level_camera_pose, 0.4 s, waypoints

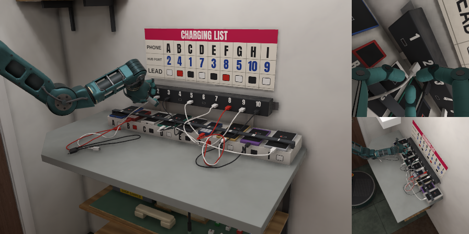R -106 358 1286, 45 53 72, 87 -42 -24, 23, tips 0 -19 136, 17 10 136, -18 10 136. Base. Camera 491, -1 33 95, 100 3 0
R473590571545553572587458476023t500500500i500500500m500500500 B500500500

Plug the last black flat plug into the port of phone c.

R474567572545553572587458476022i499500500m501500500
